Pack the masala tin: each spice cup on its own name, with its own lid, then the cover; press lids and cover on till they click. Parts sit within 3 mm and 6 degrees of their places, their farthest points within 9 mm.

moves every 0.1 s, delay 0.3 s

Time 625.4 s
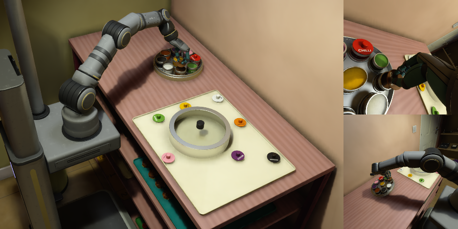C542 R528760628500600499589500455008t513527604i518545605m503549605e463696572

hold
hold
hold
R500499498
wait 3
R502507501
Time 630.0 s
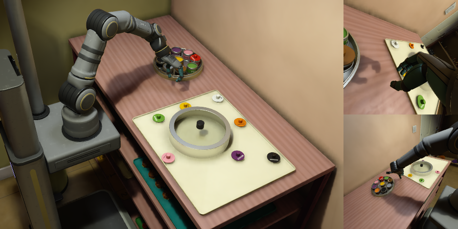C542 R518761595501600500586499449028t513519604i518560605m503560605e453674552

R485507443499504500500
R486512446499504501500
R487516450499504501500
R490518460
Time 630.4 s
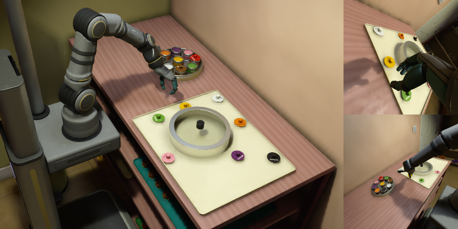C542 R512761574501600500584499445028t513519604i518560605m503560605e445668540

R492517470500502500500
R496512483
hold
hold
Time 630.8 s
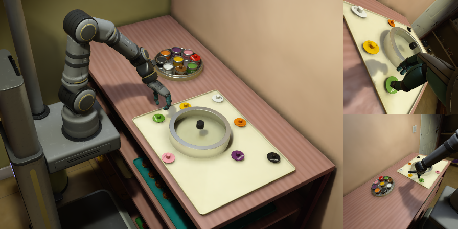C542 R506766556500600500581500442028t513519604i518560605m503560605e440665532

hold
hold
hold
R501500501
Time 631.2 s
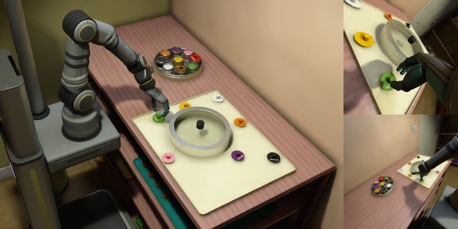C542 R505769552500600500581500441028t513519604i518560605m503560605e440665532

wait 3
R500508500
R500516500t500503500i500498500m500498500
R500518500t500505500i500496500m500495500
R500514500t500505500i500496500
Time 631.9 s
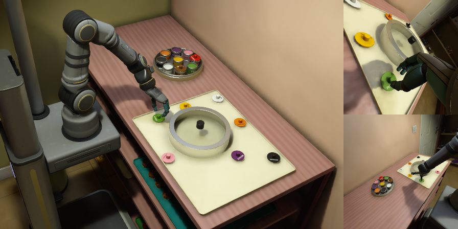C542 R505769552500600500581499441028t513519604i518560605m503560605e440665532

R500508500t500505500i500496500m500495500
Rt500504500i500496500m500495500
Rt500504500i500495500m500495500
Rt500504500i500495500m500495500
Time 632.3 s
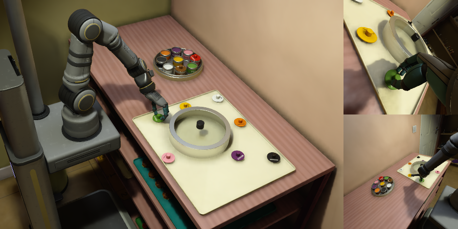C542 R505775552500600499581499441021t513523604i518556605m503556605e443666536

Rt500505500i500495500m500495500
Rt500500499i500495500m501500500
Rt500504498i500498499m500499499
R501499500t501509497i499497498m500498498
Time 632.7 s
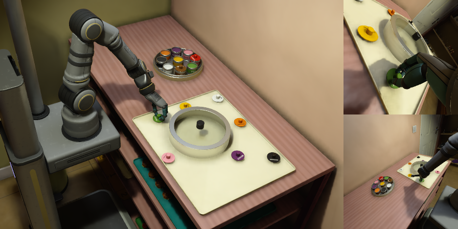C542 R505775552500600500581500441012t513526605i518551605m503550605e444667536

R501492500t501513496i499495497m500496498
R502482501t501509498i499496499m500497499
R504469508500498500500t500507498
R508461517500495500500
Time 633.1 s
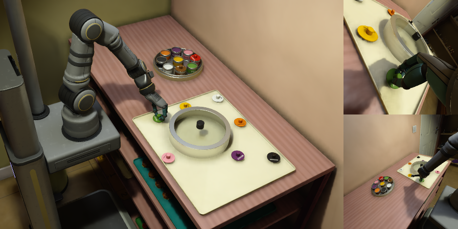C542 R505775552500600500581499441010t513527604i518549605m503549605e444667536

R513462533500493501500i500495498
R518469545500491501500
R522480555500490500500
R524488558500490500500t501508498
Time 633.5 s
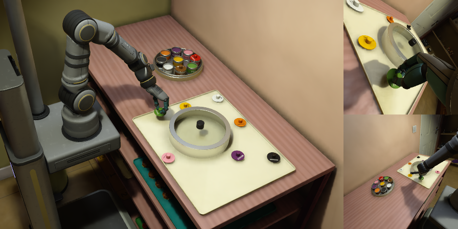C542 R506766555501600500582499443009t513528604i517550606m503550605e439665531

R524494560500490500500t501510497i500494498
R524497560500489500500t501511497m501496498
R524499560501489500500i499494498
R524500561501489500500
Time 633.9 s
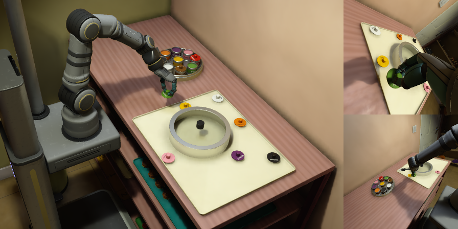C542 R514757572500600499588500453009t513528604i518550605m503549605e443667537

R525501560501490499500
R525501560501490499500
R525501560501489499500
R525502560501489500500
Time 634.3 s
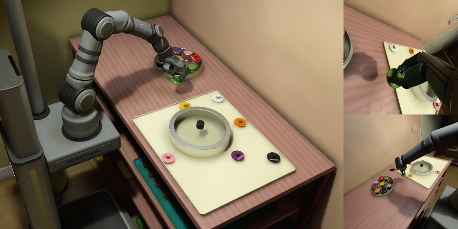C542 R523756594499600499593500464009t513528604i518550605m504550605e453672549

R524504558501490500500
R523505555501490499500
R519506546501492499500
R515507535501493499500
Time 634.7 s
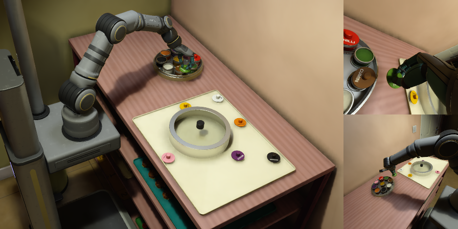C542 R532757616500600499597500477009t513528604i518550605m504550605e462684561

R510505520
hold
R502500502
hold
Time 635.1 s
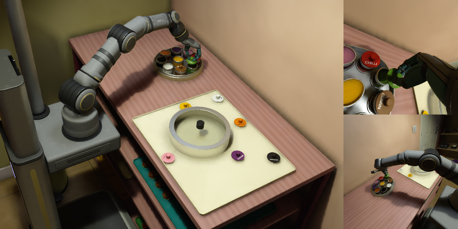C542 R540759633500600499599500487009t513528604i518550605m504550605e468700571

hold
R500507499
R500514499
R499517499
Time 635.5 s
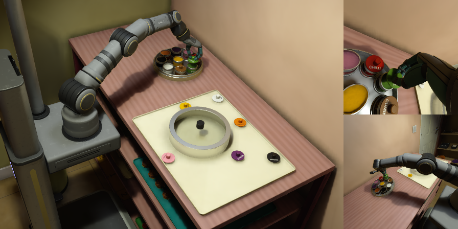C542 R541760636500600500599500489009t513528604i518550605m504550605e469704572

R500515499
R500512499
R501512499
R500513499
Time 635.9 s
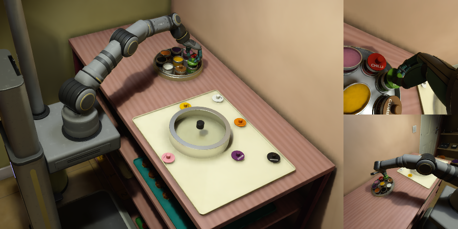C542 R541764636500600500599500489009t513528604i518550605m504550605e469704572

R500514499
R500515499
hold
R501509500
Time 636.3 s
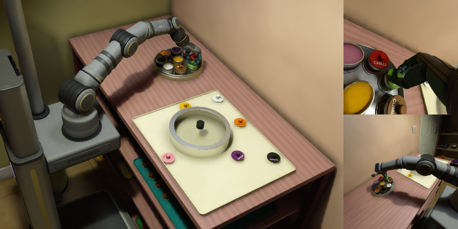C542 R541767635501600500599499489009t513528604i518549605m504549605e470705573

R501503500
R501499500
R501495499
hold
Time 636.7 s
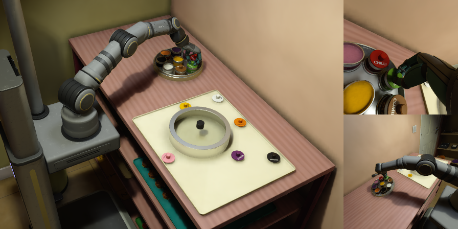C542 R541767635501600501599499489009t513528604i518550605m504550605e470705573

R500495499
Rt501507498i500496499m500497499
hold
hold
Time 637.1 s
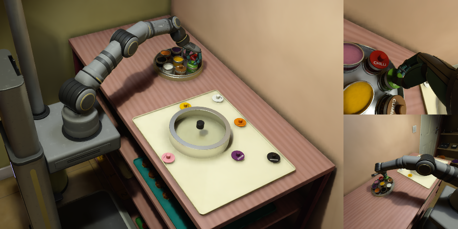C542 R541766635500600500599500489009t513528604i518550605m504550605e469705573

Rt500507498
hold
hold
R500499498
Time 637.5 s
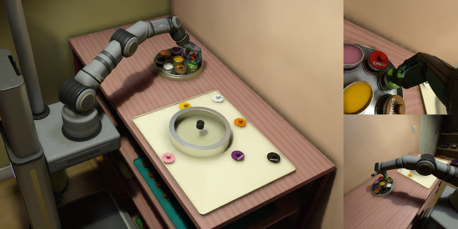C542 R541766635500600500599500489009t513528604i518550605m504550605e469705573

hold
hold
hold
R500501500
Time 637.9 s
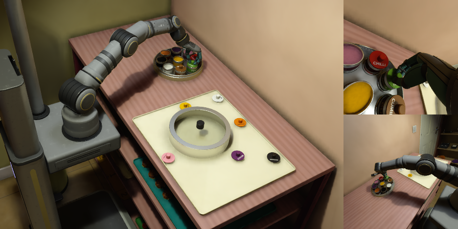C542 R541766635500600500599500489009t513528604i518550605m504550605e469705573

R500503500t500505499i500496499m500497499
R500504499t500502500i500499500m500499500
R500503499t500499500i500501500m500501500
Ri500502500m500502500
